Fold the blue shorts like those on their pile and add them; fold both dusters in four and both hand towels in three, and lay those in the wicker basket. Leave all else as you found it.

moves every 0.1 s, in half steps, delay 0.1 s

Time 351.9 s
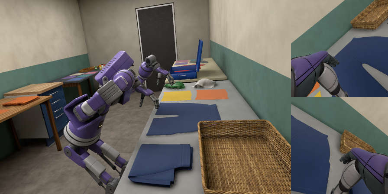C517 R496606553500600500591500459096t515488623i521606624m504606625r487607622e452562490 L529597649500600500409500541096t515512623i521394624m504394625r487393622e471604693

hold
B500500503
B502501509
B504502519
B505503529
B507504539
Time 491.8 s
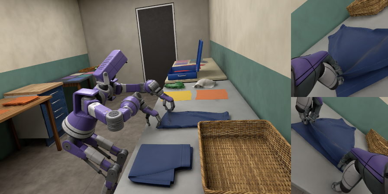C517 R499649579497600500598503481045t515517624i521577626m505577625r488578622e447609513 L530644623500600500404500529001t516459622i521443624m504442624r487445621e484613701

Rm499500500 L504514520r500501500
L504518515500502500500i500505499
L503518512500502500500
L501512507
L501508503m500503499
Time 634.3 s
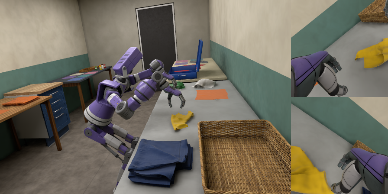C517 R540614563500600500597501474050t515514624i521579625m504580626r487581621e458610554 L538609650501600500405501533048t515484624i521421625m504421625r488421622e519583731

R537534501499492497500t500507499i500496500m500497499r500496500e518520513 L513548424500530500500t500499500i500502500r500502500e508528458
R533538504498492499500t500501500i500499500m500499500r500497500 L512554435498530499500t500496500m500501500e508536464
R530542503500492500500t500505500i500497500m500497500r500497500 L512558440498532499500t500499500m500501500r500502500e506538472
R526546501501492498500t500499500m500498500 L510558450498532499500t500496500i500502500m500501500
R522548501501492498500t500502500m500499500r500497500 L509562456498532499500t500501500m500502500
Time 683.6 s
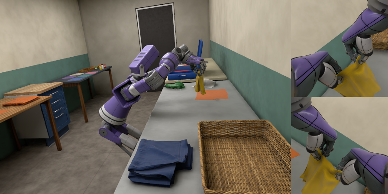C517 R590577615525597504596475487001t517543622i521559625m504560625r487555621e507569564 L597577634517597481420525555000t515457622i521441625m504442624r487445621e551573720

R514496498499488497500 L508496502499488497500
R507498499 L504498500
R504500500500498500500 L502500501500498500500
L500500500
hold
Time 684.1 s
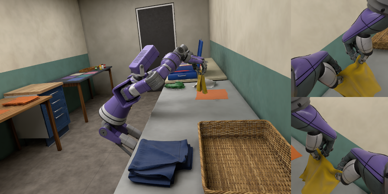C517 R592577614526596506596474494001t517543622i521559625m504560625r487555621e508570564 L598577634520596482417526549000t515457622i521441625m504442624r487445621e551572719

hold
hold
hold
hold
hold
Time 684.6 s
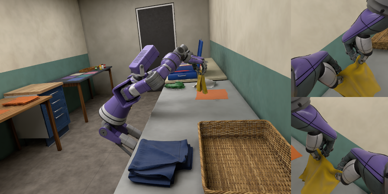C517 R592577614526596506596474494001t517543622i521559625m504560625r487555621e508570564 L598577634519596482417526549000t515457622i521441625m504442624r487445621e551572719

hold
hold
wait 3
B500498500
B500495500
B500493500
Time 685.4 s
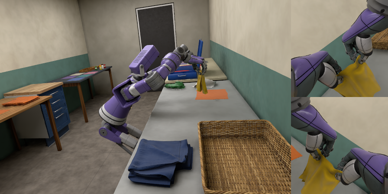C517 R592577614526596506596474494001t517543622i521559625m504560625r487555621e508570564 L598577634519596482417526549000t515457622i521441625m504442624r487445621e551572719

R499500497 B501491500
B501488500
B501485500
B501483500
B501481500
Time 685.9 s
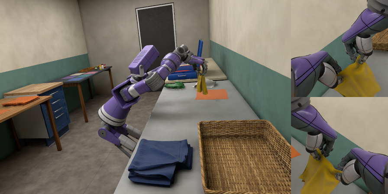C517 R592577609526596506596474494001t517543622i521559625m504560625r487555621e507570558 L598577628519596482417526549000t515457622i521441625m504442624r487445621e550572714

B501479500
B501477500
B502474500
B502472500
B502471501
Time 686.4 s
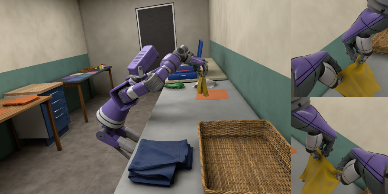C517 R590577597526596506596474494001t517543622i521559625m504560625r487555621e506570547 L596577617519596482417526549000t515457622i521441625m504442624r487445621e549572702

B502469501
B502467500
B502465500
B502465500
B502463500
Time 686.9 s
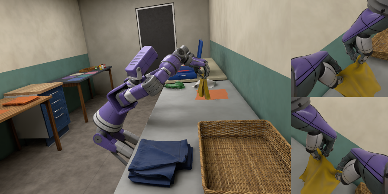C517 R588577581526596506596474494001t517543622i521559625m504560625r487555621e504570531 L594577600519596482417526549000t515457622i521441625m504442624r487445621e546572686

B502462500
B503460500
B503460501
B503459501
B502459500
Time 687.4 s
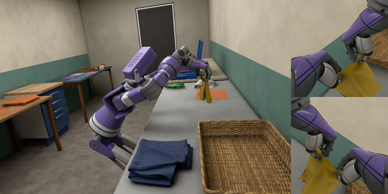C517 R585577559526596506597474495001t517543622i521559625m504560625r487555621e501570506 L591577578520596482417526549000t515457622i521441625m504442624r487445621e543572662

B502458500
B503459500
B503459500
L502500501 B503459500
B502458500
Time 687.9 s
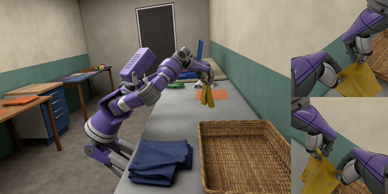C517 R582577539526596506596474495001t517543622i521559625m504560625r487555621e498570489 L588577559520596482417526549000t515457622i521441625m504442624r487445621e541572644

B502458501
B502460501
B503461500
B503461500
B502462500
